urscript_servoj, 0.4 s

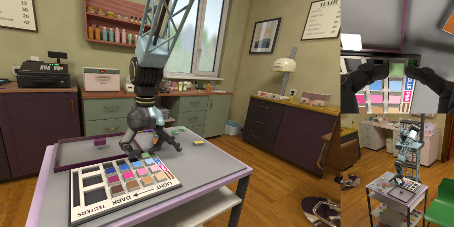R joints -42 57 -33 95 42 42 87, 726 231 29, -1 -2 -100, -14 -99 2, 26, tips 0 -26 158, 30 121 160, 0 24 160, -30 121 160. Torso joints 548. Base. Camera 301 490 329, 73 -62 -28, -62 -78 8
servoj([-0.7417, 0.9980, -0.5810, 1.6517, 0.7269, 0.7395, 1.5194])
rq_move(211)
set_thumb([0.000, -0.026, 0.158])
set_index([0.030, 0.121, 0.160])
set_middle([0.000, 0.024, 0.160])
set_ring([-0.030, 0.121, 0.160])
set_torso([0.548])
set_base([0.000, 0.000, 0.0000])

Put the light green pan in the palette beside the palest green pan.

servoj([-0.7100, 0.9701, -0.5849, 1.6517, 0.6959, 0.7574, 1.4642])
rq_move(210)
set_index([0.030, 0.125, 0.156])
set_ring([-0.030, 0.125, 0.157])
